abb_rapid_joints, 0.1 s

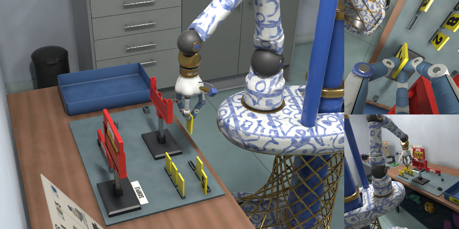R joints -55 7 -24 120 4 54 14, 355 194 981, -1 0 -100, 96 27 -1, 3, tips 0 -11 147, 7 6 145, -7 6 146. Torso joints 505. Base. Camera 521 1517 1833, -7 -84 -54, -100 9 0
MoveAbsJ [-55.1,6.8,-23.6,120.4,3.9,53.7,13.9], vmax, fine, tool0;
g_MoveTo 3.4;
Set_thumb [0.0,-11.4,146.5];
Set_index [6.8,5.7,145.2];
Set_middle [-6.9,5.6,145.7];
Set_torso [504.5];
Set_base [0.0,0.0,0.0];

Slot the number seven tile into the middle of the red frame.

MoveAbsJ [-51.8,3.8,-25.5,114.8,2.2,63.3,9.9], vmax, fine, tool0;
g_MoveTo 0.0;
Set_thumb [0.0,-4.9,143.9];
Set_index [2.2,1.5,142.4];
Set_middle [-2.1,1.4,142.7];
